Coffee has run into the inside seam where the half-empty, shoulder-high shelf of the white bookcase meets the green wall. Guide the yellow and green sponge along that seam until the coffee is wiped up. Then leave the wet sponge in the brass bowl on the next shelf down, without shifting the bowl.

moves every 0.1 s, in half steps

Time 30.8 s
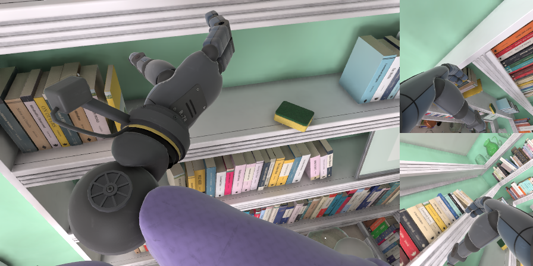C547 R491540324472505596592474528083t517489604i526592607m507592607e546569250 L375560314597509521523468408083t517511604i526408607m507408607e306617279

R500498496 L500498496
E500490
E500464
E499431
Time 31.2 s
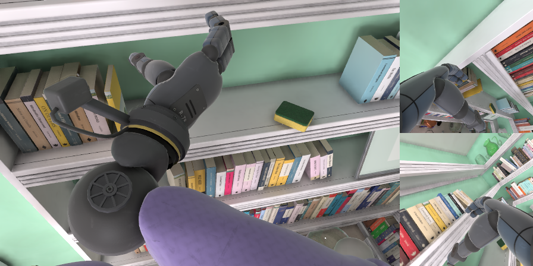C547 R491540324472505596592474528083t517489604i526592607m507592607e546569250 L375560314597509521523468408083t517511604i526408607m507408607e306617279

E499401
L501498497 E499386
E499391
E499416
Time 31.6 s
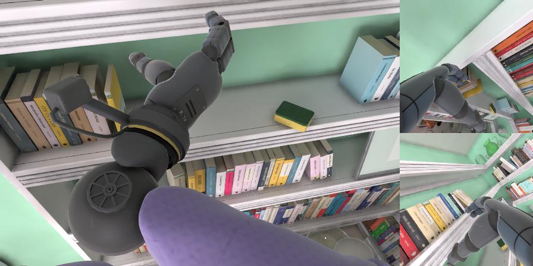C547 R491540324472505596592474528083t517489604i526592607m507592607e546568250 L375560314597509521523468408083t517511604i526408607m507408607e306617279

hold
hold
hold
hold
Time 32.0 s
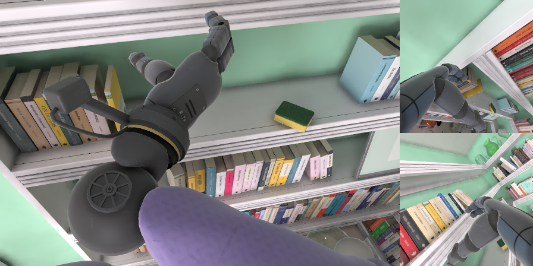C547 R491540324472505596592474528083t517489604i526592607m507592607e546568250 L375560314597509521523468408083t517511604i526408607m507408607e306617279

hold
hold
hold
R514512508497496499500
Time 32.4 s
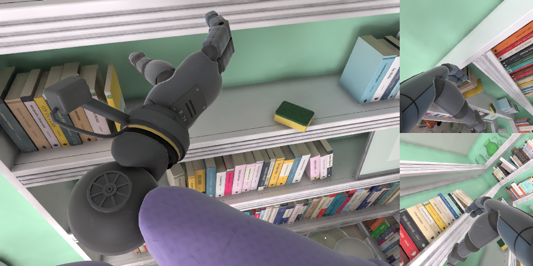C547 R491541324472505596592473528083t517489604i526592607m507592607e546568250 L375560314597509521523468408083t517511604i526408607m507408607e306617279

R530528519492494498500
R548546531487490498500
R558558540485488498500
R561560542483486496500
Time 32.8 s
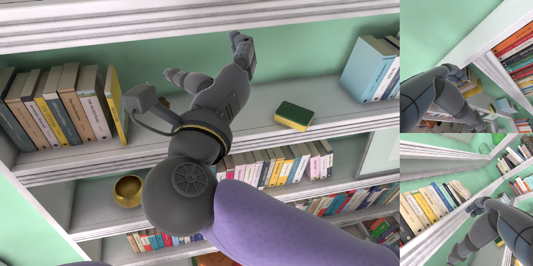C547 R501552332465515592589475538083t517489604i526592607m507592607e556583257 L375560314597509521523468408083t517511604i526408607m507408607e306617279

R560558540483486496500
R553552535486488497500
R543546532488490496500
R540540530488492496500e479616603
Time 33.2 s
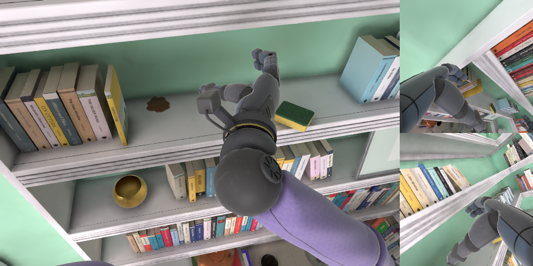C547 R512563340457525587585477548083t517489604i526592607m507592607e561611276 L376560314597509521523468408083t517511604i526408607m507408607e306617279

R543544532488492496500e468610586
R559554538485490495500e464610563
R572564544482488494500e461600543
R578566546481486496500e469584522
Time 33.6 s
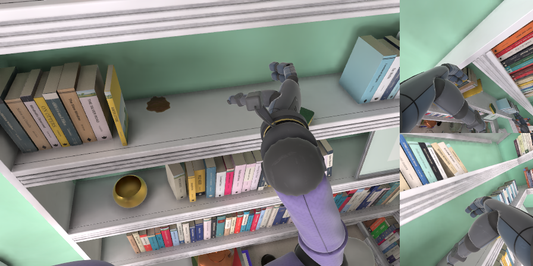C547 R525576349451536579579481558083t517489604i526592607m507592607e553634291 L375560314597509521523468408083t517511604i526408607m507408607e306617279

R579564547482488494500e476562508
R577562548481488493500e484544501
R577562548481488493500e491528496
R578558546481490493500e497516495
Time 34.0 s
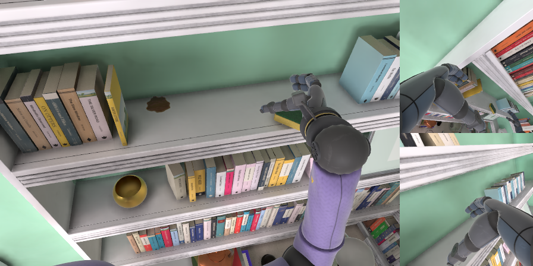C547 R542590360445549568572487568083t517489604i526592607m507592607e549645291 L376560314597509521523468408083t517511604i526408607m507408607e306617279

R578558546481490493500
R581556546484490493500
R582558545484490493500
R582556545483492492500
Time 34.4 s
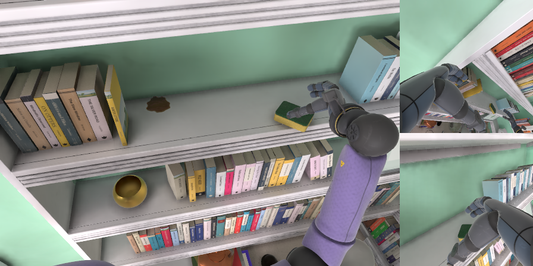C547 R560603371443559557566493575083t517489604i526592607m507592607e551643290 L376560314597509521523468408083t517511604i526408607m507408607e306617279

R581552544483492492500e514456500
R578548541486492492500e513448506
R568544538487492494500e511442510
R556536529489494493500e506444513
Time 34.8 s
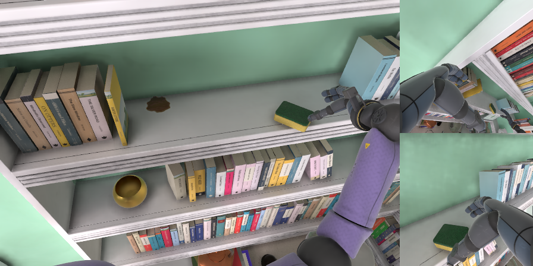C547 R576615380442568546561498579083t517489604i526592607m507592607e553633291 L376560314597509521523468408083t517511604i526408607m507408607e306617279

R545524519492496495500e498452520
R532514513495498496500
R519508507496500498500
R508502502
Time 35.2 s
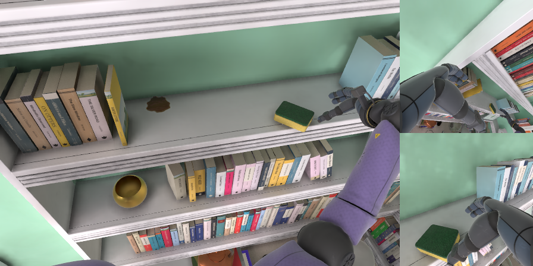C547 R583618383443570542559500580083t517489604i526592607m507592607e553625294 L376560314597509521523468408083t517511604i526408607m507408607e306617279

hold
hold
hold
hold
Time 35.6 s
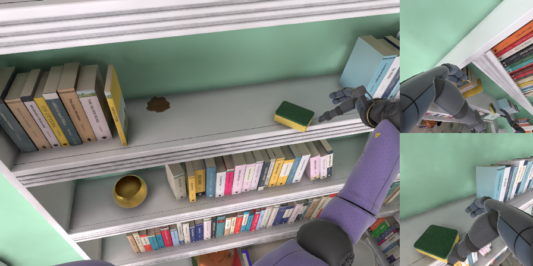C547 R583618383443570542560500580083t517489604i526592607m507592607e552624295 L376560314597509521523468408083t517511604i526408607m507408607e306617279

R495496496
R493494493
hold
R496494493
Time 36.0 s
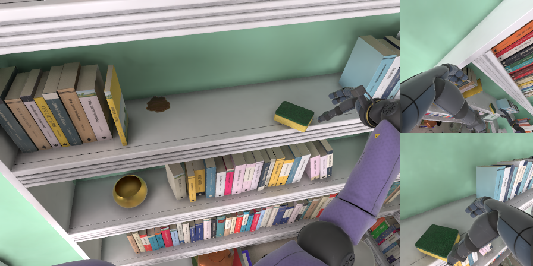C547 R582618383443571542560500580083t517489604i526592607m507592607e553625294 L376560314597509521523468408083t517511604i526408607m507408607e306617279

hold
R497496495
hold
R487502498500498500500
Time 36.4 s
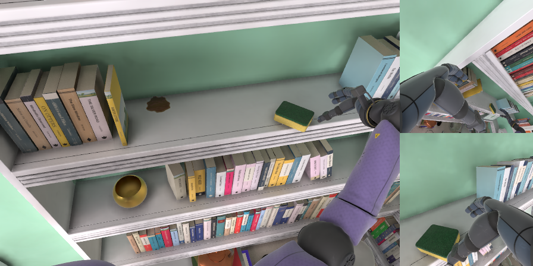C547 R582618383443570542559500580083t517489604i526592607m507592607e553625294 L376560314597509521523468408083t517511604i526408607m507408607e306617279

R472510504
R459520509500496500500
R454530512500496500500t500501500i500499500m500499500
R456534513500496500500t500503501i500498500
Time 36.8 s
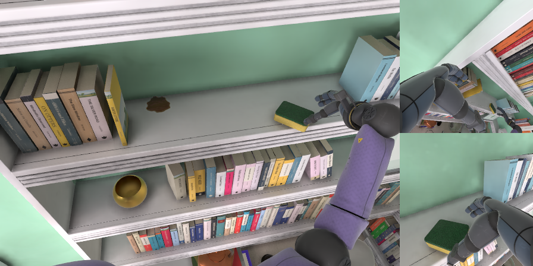C547 R574624386442571540557500582083t517490604i526591607m507591607e553630293 L376560314597509521523468408083t517511604i526408607m507408607e306617279

R466536509t500507502i500495501m500497501
R477530505t500502501i500498500m500498500
R487524501
R492512498
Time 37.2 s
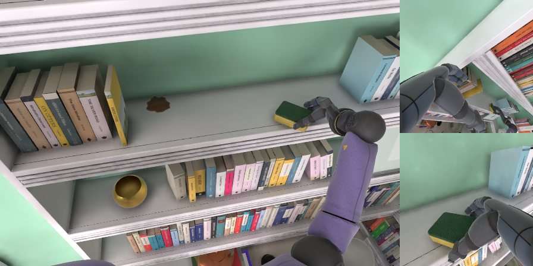C547 R570630387442571540557500582081t517493605i526589607m507589607e552636292 L376560314597509521523468408083t517511604i526408607m507408607e306617279

Rt500499500
hold
Rt500501500i500499500m500499500
Rt500505500i500495500m500495500
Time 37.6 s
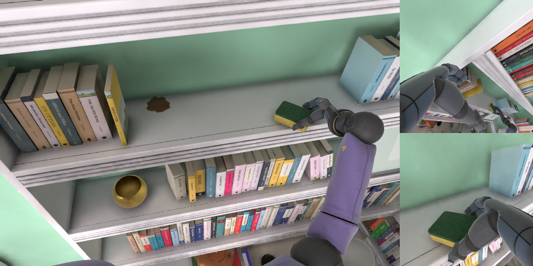C547 R570630388442571540557500582080t517493605i526588607m507588607e552636292 L376560314597509521523468408083t517511604i526408607m507408607e306617279

Rt500506500
Rt500505500i500495500m500495500
Rt500505500i500495500m500495500
Rt500506500i500495500m500495500
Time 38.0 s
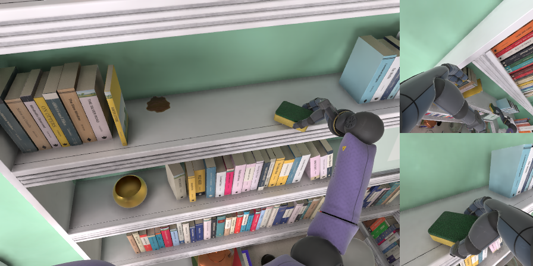C547 R570631388442571540557500582066t517500606i526582607m507582607e552636292 L376560314597509521523468408083t517511604i526408607m507408607e306617279

Rt500506500i500495500m500495500
Rt500506500i500495500m500495500
Rt500506500i500495500m500495500
Rt500506500i500495500m500495500
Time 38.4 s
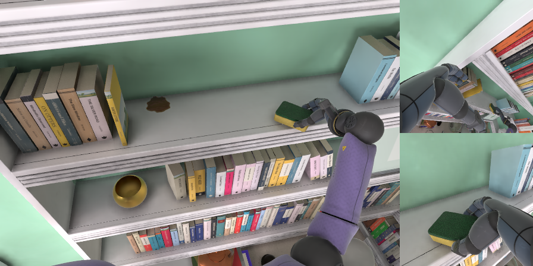C547 R570630388442571540557500582057t517505605i526577607m507577607e552636292 L376560314597509521523468408083t517511604i526408607m507408607e306617279

Ri500495500m500495500
Rt500505500i500495500m500495500
Rt500505500i500495500m500495500
Rt500505500i500495500m500495500
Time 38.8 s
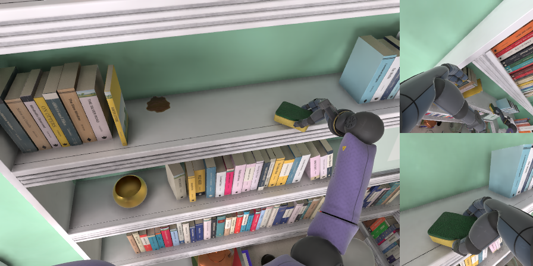C547 R570630388442571540557500582052t517506605i526574607m507574607e552636292 L376560314597509521523468408083t517511604i526408607m507408607e306617279

Rt500501500i500495500m500495500
Ri500495500m500495500
Ri500495499m500495499
Ri500495499m500495499
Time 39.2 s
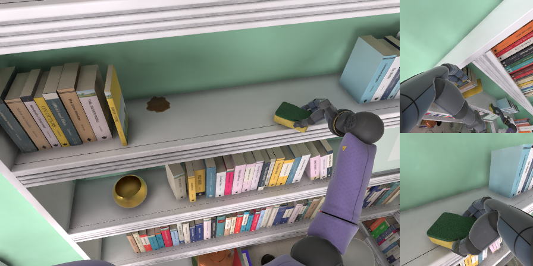C547 R570630388442571540557500582051t517504605i526570607m507570607e552636292 L376560314597509521523468408083t517511604i526408607m507408607e306617279

Ri500495500m500495500
Rt500502500i500495500m500495500
Ri500495500m500495500
Ri500495500m500495500
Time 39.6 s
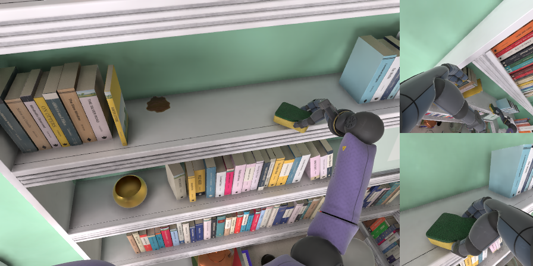C547 R570630388442571540557500582049t517503605i526567607m507567607e552636292 L376560314597509521523468408083t517511604i526408607m507408607e306617279

Ri500494500m500494500
hold
Ri500494499m500494499
Ri500493499m500493499
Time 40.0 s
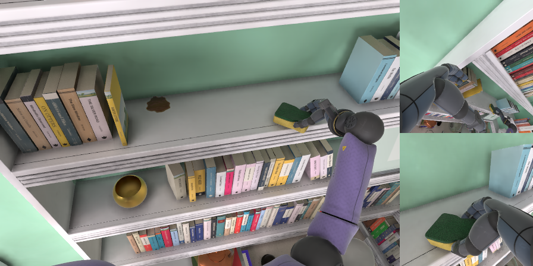C547 R570630388442571540557500582045t517503605i526564607m507564607e552636292 L376560314597509521523468408083t517511604i526408607m507408607e306617279

Rm500496499
Ri500494499m500499499
Ri500494499
hold
